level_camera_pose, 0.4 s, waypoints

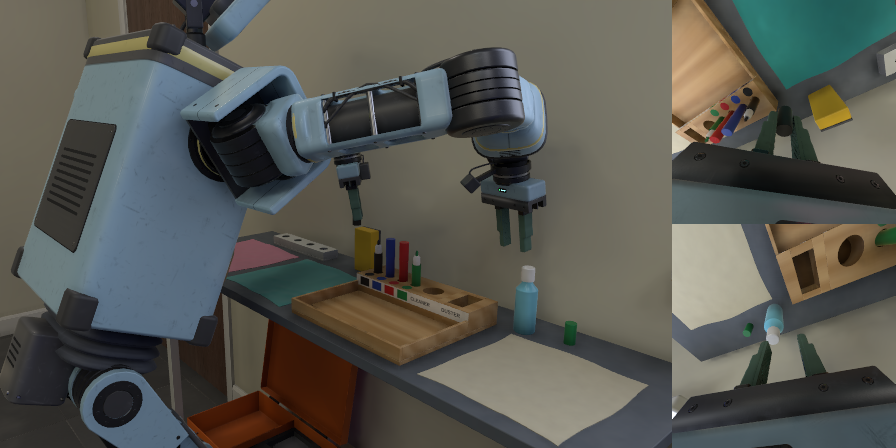R 331 278 1034, 15 98 9, -52 0 85, 37. L 49 282 1306, 18 98 -2, 9 0 100, 19. Base. Camera 452, 0 23 97, 100 0 0
R583569509515598509448500585037 L512570576518598498509500600019 B500500500

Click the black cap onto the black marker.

R600571497517598501490500599037 L519570566518598499509500600010
